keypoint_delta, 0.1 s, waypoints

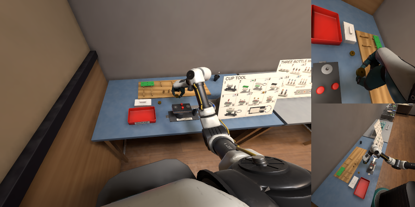R 144 531 515, 0 100 -1, -85 1 53, 12, tips 15 28 124, 15 64 125, 7 45 62, -10 43 56, -22 42 51. Base. Head -15 50. Camera 663, 0 77 64, 100 0 0

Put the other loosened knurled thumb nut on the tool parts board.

R454528550487499503517499502t501513497i503485496m500499501r500500500l500500500 B500500500 E501501
